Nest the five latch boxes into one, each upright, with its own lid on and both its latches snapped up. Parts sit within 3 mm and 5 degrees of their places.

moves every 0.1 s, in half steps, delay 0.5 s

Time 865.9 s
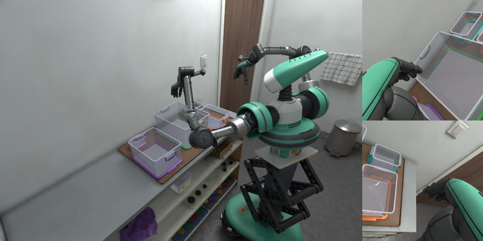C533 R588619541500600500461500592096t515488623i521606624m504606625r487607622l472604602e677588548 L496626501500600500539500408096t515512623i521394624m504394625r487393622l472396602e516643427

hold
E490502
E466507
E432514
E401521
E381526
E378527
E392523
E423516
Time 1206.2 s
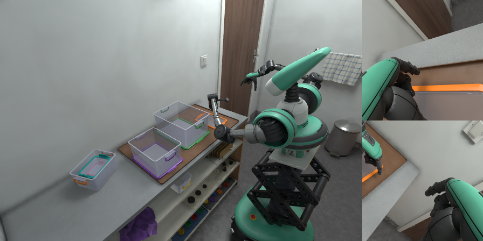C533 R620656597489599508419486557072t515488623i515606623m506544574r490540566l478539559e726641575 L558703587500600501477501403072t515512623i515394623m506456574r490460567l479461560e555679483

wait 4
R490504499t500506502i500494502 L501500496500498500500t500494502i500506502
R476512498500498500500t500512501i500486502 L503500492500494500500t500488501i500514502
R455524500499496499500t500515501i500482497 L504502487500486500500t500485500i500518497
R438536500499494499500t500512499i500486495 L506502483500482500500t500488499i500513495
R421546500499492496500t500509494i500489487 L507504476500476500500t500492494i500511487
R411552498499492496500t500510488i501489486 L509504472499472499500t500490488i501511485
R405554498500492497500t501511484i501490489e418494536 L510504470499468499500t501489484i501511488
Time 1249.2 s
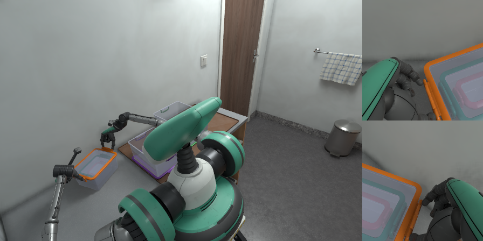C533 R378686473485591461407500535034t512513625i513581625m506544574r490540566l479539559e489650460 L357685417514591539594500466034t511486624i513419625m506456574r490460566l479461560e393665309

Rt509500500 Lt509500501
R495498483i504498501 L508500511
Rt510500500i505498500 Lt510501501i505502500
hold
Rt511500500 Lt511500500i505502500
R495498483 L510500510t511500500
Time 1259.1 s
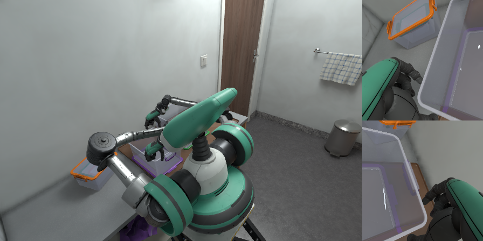C533 R444682509499600500400499498038t515511624i515583625m506544574r490540566l479539559e549649493 L455682437500600500600500501038t515489624i515416625m506456574r490460566l479461560e423611380

Rt500509500i500492500 Lt500491500i500508500
Rt500512500i500488500 Lt500488500i500512500
Rt500511500i500488500 Lt500489500i500512500
Rt500501500i500498500 Lt500499500i500502500
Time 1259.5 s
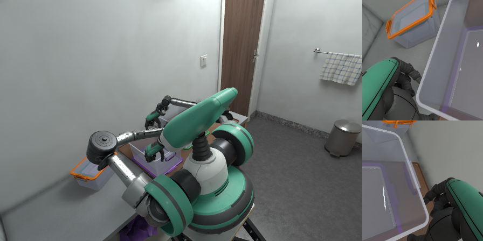C533 R444683509499600500400499498038t515511624i515583625m506544574r490540566l479539559e549650493 L455682437500600500600500501038t515489624i515416625m506456574r490460566l479461560e423611380

Rt501507498i501491498m500500498r500500498l500501499 Lt501493498i501508498m500500498r500500498l500500498
Rt502514497i502485496m500500497r500500497l500500497 Lt502485496i502515496m500500497r500500497
Rt502518496i502482496l501500497 Lt502482496i502517496m500500497l501500497
Rt503520496i503481496m500500497r500500497l501500497 Lt503480496i502518496m500500497r500500497
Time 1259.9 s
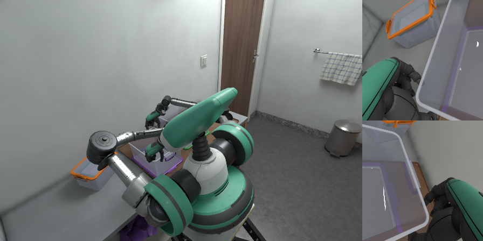C533 R444683509499600500400499498027t515518625i515576626m506544574r490540566l479539559e549650493 L455682437500600500600500501027t515482625i515424626m506456574r490460566l479461560e423611380

R499498501i503483496m500500497r500500497l501501497 L497498506m500500497r500500497l501499497
R496498504t504516497i503483496m500500497 L496498513t505482496i502515497m500500497
R493498510i502484496m500500497r500500497l500500498 L491498520t506483496i502514497m500500497r500500497l500500498
R490498515t505514497i502484496m500500497l500500498 L487498527501502499500m500500497r500500497l500500498
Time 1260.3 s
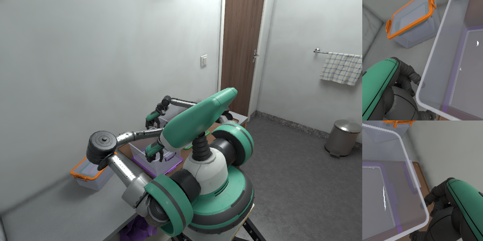C533 R444683509499600500400499498021t514521624i515571624m506544572r490540564l479539558e549650493 L455682437500600500600500501021t514479624i515429624m506456572r490460564l478461558e423611380

R488498520500500500500m500500497r500501497l500500498 L484498532
R487498521 L484496532m500500497r500499497l500499498
R490492515500500500500m500500497r500501498l500501499 L488490528
R491486508 L491486522501502501500
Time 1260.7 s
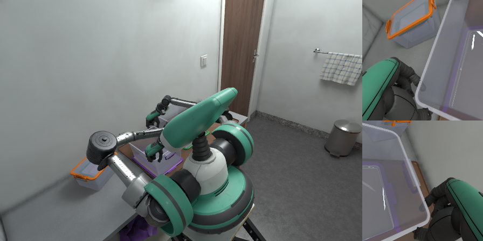C533 R444683511499600500400499499012t513528623i515566624m507544568r490540561l479540554e548650493 L455683438500600500600500501014t512474623i515434624m506456568r490460561l479460555e423611380

R494476500500500500500 L494476514t507484496m500499498r500499499l500499499e507488499
R497468494t506513496i502486496m500502499r499501499l500501499 L498468507e506484494
R499464493 L499462504e506482492
R500464492t506512497 L499464504t508485497r499499499
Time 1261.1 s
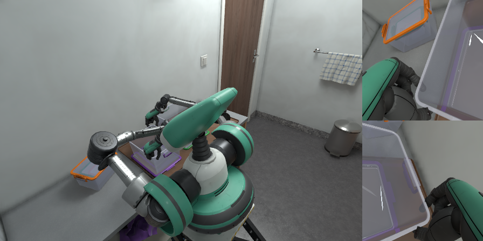C533 R441683517500600500400500499011t513529623i515566624m507544565r490541558l479540552e544649493 L452682443501600500600499501013t512473623i515434624m507456565r490460558l479460553e424612381

R499474490r500502499 L500472506
R497480491t507513497i503485496 L500480506
R497490491 L499488504
R499494490
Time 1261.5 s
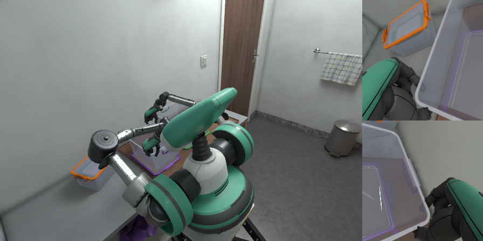C533 R441678518500600500400500500011t513529623i515566624m507545563r490541557l478541551e542647493 L451678445500600500600500500013t513473623i515434624m507455563r490459557l478458551e425609380

hold
L500496506
R499496490 L499496504
R499490484500502500500 L492488500500502500500t509484496r500499500
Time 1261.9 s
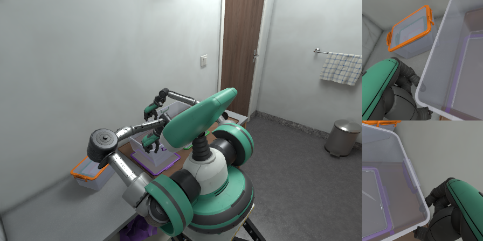C533 R441674519500600500400500500012t513529623i515566624m507545563r490543556l478542551e541646493 L451673445500600500600500500013t513473623i515434624m507455562r490458556l478458551e425608379

R500482477500506500500 L483478491500506500500e496478473
R502466465500512500500 L469464477501512501500e491464447
R504450452500516500500 L460452464503518500500e480470427
R504438441501522501500t508512497i502486496 L447438454503522500500e469482407
R504432432500524503500 L440430449501526501500
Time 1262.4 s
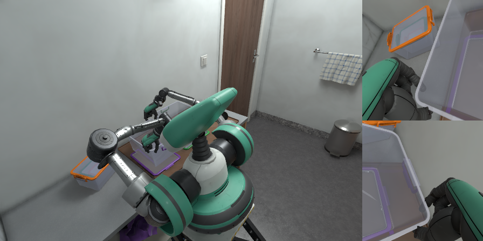C533 R441673518500600500400500500012t514529623i515566624m507546563r490543556l478541551e542645493 L451673444500600500600500499013t513473623i515434624m507455562r490458556l478458551e424608378

R506430428500526503500 L435430446501528501500
R507434424499528501500 L432436446501530501500
R507446415500532500500e499464496 L428448445501532501500
R506460408501534501500e494462494 L426462443501534504500
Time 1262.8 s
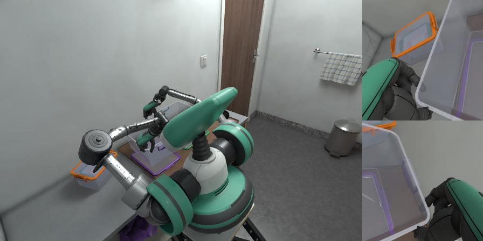C533 R442665513500600501401500511012t514529623i515566624m507546563r490543556l478541551e545642493 L444665438500600500599500489013t513473623i515434624m507455562r490457556l478458551e420602363

R505476398501536501500 L422476442501536504500
R505488393500536503500 L418486440503538503500
R502496387500538503500 L419494442503540503500
R500498384500538500500 L421498443503540503500
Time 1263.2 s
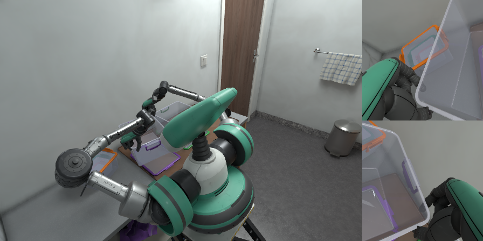C533 R443652499498600501405498531012t514529623i515566624m507546563r490543556l478541551e546635493 L430652426500600501595501469013t513473623i515435624m507455562r490457556l478458551e413606339

R500498381500538500500 L422498448501538504500
R498500380501538501500t509513496e423456469 L425500450501538504500t510484496i502512497
R495510385500536503500e430440459 L433510456501536504500
R495522394500532503500e440426449 L441522462503534503500
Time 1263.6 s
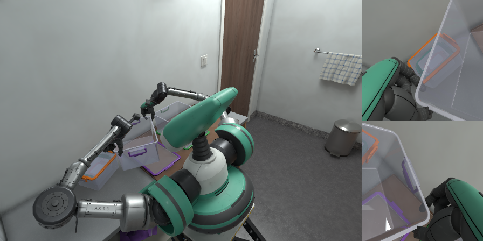C533 R445648480497600502416496555012t514529623i515566624m507546563r490543556l478541551e543630491 L413648413499600502584502445013t514473623i515435624m507455562r490457556l478458551e411621315

R495548411500526500500e449436449 L455548471501528501500
R492564428500522500500e453448451 L465564481501522501500
R493584440499518501500e451472458 L476584487500518503500
R494594450499514501500e448500469 L483594488500514503500
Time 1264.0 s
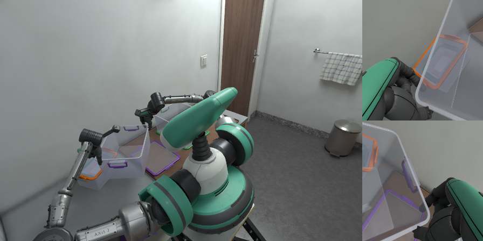C533 R446649457497600504435495576011t514530623i515566624m507546563r490543556l478541551e529621486 L396648402498600503565504424013t514473623i515434624m507455562r490457556l478458551e415633300

R492588460501510501500 L489588491501512501500
R492576466501508501500 L492576494500510500500
R493554473499506501500 L497556497500506500500
R495534480499504501500 L501536499501504501500
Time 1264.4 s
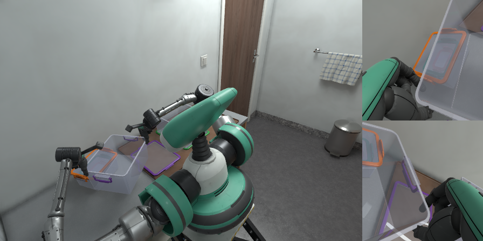C533 R445660441497600505450495587010t514530622i515566624m507546563r490543556l478541551e520611477 L386659395498600504550505413012t514472623i515434624m507455562r490457556l478458551e419641294

R495516489t509511497 L507518502
R496504493
hold
L508498506
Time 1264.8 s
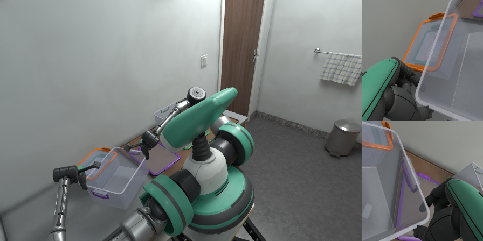C533 R445678434497600506457494590010t515530622i515566624m507546563r490543556l478541551e511615473 L382677393498600504543505410012t515472623i515434624m507455562r490457556l478458551e422645290

hold
R496504496 L508504506
R496510496 L508510506
R496516496 L510518504
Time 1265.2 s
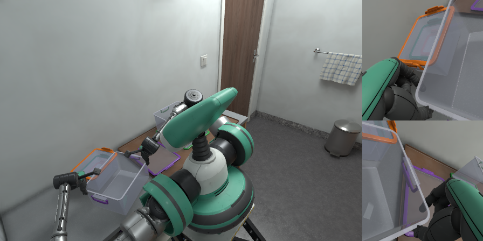C533 R445681433497600505458494590010t515530622i515566624m507546563r490543556l478541551e509616472 L381680392497600505542506409012t515472623i515434624m507455562r490457556l478458551e423646290

R494520494 L508522503
R494518494 L507520504
R494514497 L508516506
R494510497 L510510504
R496506496 L510506504
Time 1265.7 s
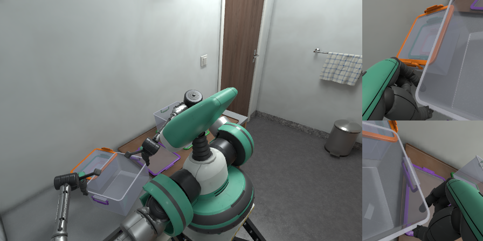C533 R445684433497600505458494590010t515530622i515565624m507546563r490543556l478541551e509617473 L381683392497600505542506409012t515472623i515434624m507455562r490457556l478458551e423646290

hold
hold
hold
Rt504505499i501493498 Lt505493499i501506499
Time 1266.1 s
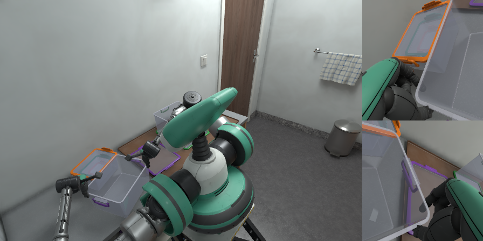C533 R445687433497600505458494590010t515530622i515565624m507546563r490543556l478541551e508619473 L381686392497600505542506409012t515472623i515434624m507455562r490457556l478458551e423646289

Rt500499500i500500501 Lt500501500i500501500
Ri500501500 Li500499500
Rt501498500i500501500 L507506504t501501500i500499500
Rt501498500i500501499 L506504503t502501500i500499500
Rt501497500i500501500 Lt502502500i500498500
Rt501488501i500509500m500499504r500498503l500500502 Lt502510501i500490501m500501504r500501502l500501501
Rt502480502i501516501m500498507r500499503l500499503 Lt503517501i501483501m500501506r500502506l501503503
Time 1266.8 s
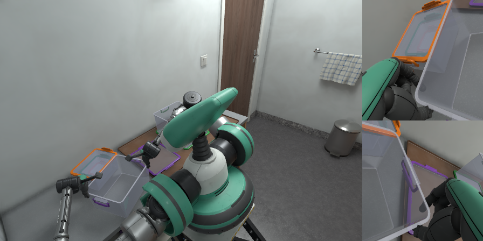C533 R445687432496600505458494590012t514530622i515567625m507546563r490543556l478541551e508619473 L382686393497600505542506409014t513473623i515433624m507455562r490457556l478458551e423646289

Rt500484502i501518501m500498507r500498507l501498506 Lt503518500i501484500m500499507r500501505l501502505
Rt500492501i501508501m500499507r500499504l501498505 Lt501509500i501494500m500500506r500501503l500501503
Ri500500501m500500505l500500503 Lt500501500m500500506r500500502l500500502
Ri500497500r500500502l500500502 Lr500500502l500500502
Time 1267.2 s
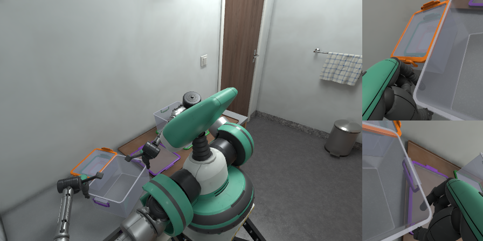C533 R444688432496600505458494591016t514527622i514570624m507546563r490543556l478541551e507619472 L382687393497600505542506409018t513476623i514430624m507455562r490457556l478458551e423646289

R500496500l500500502e501490496 L500496500i499501500r500500502
R500488500r500500502 L500488500r500500502
R500476500m500500501r500500502 L501474499r500500502l501500502
R500460500l501500501 L501460499r500500502
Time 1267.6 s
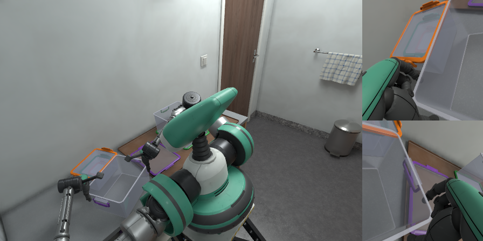C533 R444688432496600505458494590040t515510624i515586625m507543571r490541562l479539557e507619472 L382687393497600505541506409042t516493624i515415625m507456571r490459561l478461556e423646289

R501452499 L500452500
R503448500r500499501 L500448500r500501501l500500501
R501452501 L500452500
R500464500 L501464501
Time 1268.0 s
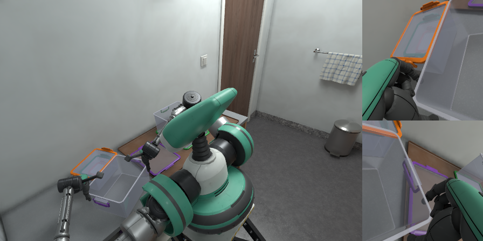C533 R444686432496600505458494590038t515510624i515584625m507544574r490541564l478539559e508617472 L382685393497600505541506409039t515490624i515416625m507456574r490459564l478461557e423647290

R500478500 L501478501
R500490500
hold
hold
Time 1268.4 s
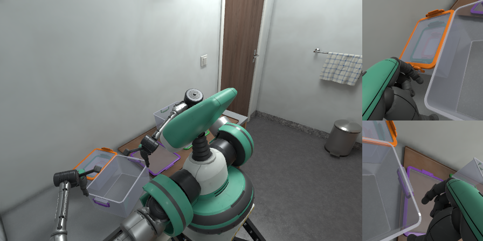C533 R444676432496600505458494590038t515510624i515584625m507543574r490541566l479539560e510614472 L382675393497600505542506409039t515490624i515416625m507456574r490459566l479461559e422645291

hold
B500504500
B501514500
B501527500
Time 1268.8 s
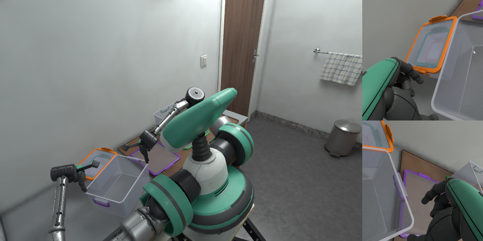C533 R444672432496600505458494590038t515510624i515584625m507543574r490540566l479539560e511613472 L382671393497600505542506409039t515490624i515416625m507456574r490460566l479461559e421644291

B502538500
B502541501
B502537501
B501525500
hold
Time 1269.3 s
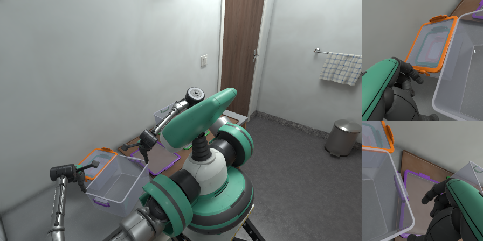C533 R442672430496600505458494591038t515510624i515584625m507543574r490540566l479539560e507613468 L381671391496600505541506409039t515490624i515416625m507456574r490460566l479461559e417644287

hold
hold
hold
hold
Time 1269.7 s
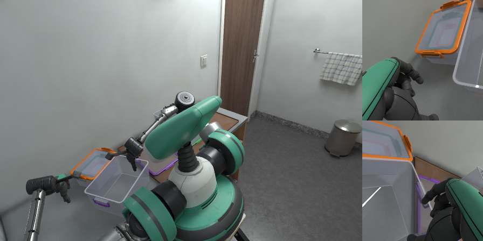C533 R428672417497600505458494590038t515510624i515584625m507543574r490540566l479539560e496613457 L367672378497600505542506409039t515490624i515416625m507456574r490460566l479461559e406644277

hold
hold
hold
hold
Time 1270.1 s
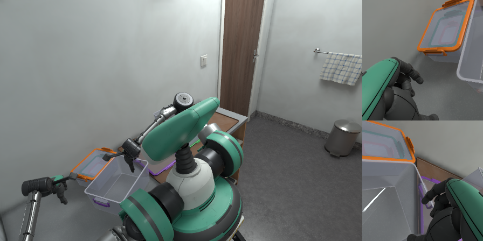C533 R430672419496600505458494591038t515510624i515584625m507543574r490540566l479539560e496613458 L368671379497600505541506409039t515490624i515416625m507456574r490460566l479461559e406644277

hold
R497498500t500499500 Li501499500
R493496507500496500500t500493500i500506500 L498498504500496500500t500506500i501494500
R485494520500492500500t500488500i500512500 L498496513500492500500t499512500i500488500
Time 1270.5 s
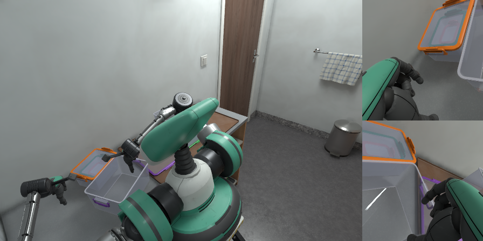C533 R429672418496600505458494590038t515510624i515584625m507543574r490540566l479539560e496613457 L367671378497600505542506409039t515490624i515416625m507456574r490460566l479461559e406644277

R472492535499488499500t500483500i500516500 L497494523499488499500t500517500i500484500
R459490547499482499500t500485499i500514499 L495494532500484497500t500515499i500486499
R446492560497476500500 L491494542500478497500
R438494571497472500500e524516525 L489492549500472497500
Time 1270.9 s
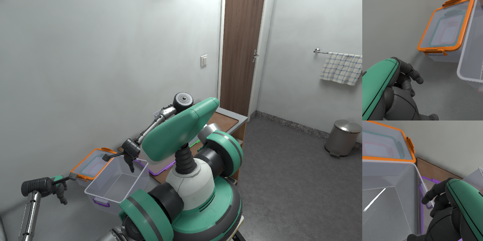C533 R428672418496600505458494590039t515510624i515584625m507543574r490540566l479539560e496613458 L367671379497600505542506409039t515490624i515416625m507456574r490460566l479461559e406644277

R433496578497468500500e519516520 L489492555499468499500
R432496579499468501500 L490494556499468499500
R430500581499468501500 L489498555500468497500
R429502579497468500500 L488500556500468497500
